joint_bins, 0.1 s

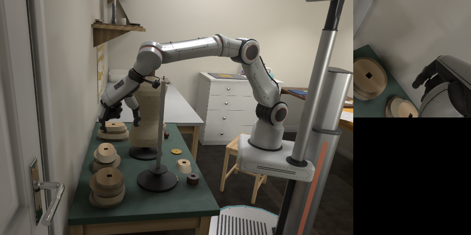R joints -37 33 67 -33 61 -11, 668 409 242, 1 -27 -96, 83 54 -14, 69, tips 21 5 177, 21 128 178, 9 62 105, -14 57 94, -30 55 85. Torso joints 445. Base. Camera 289 1287 608, 17 -93 -32, -98 -21 8

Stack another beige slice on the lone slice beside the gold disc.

134 130 130 135 118 121 129 128 128 128 128 128 128 128 128 128 128 128 128 128 128 128 128 128 128 128
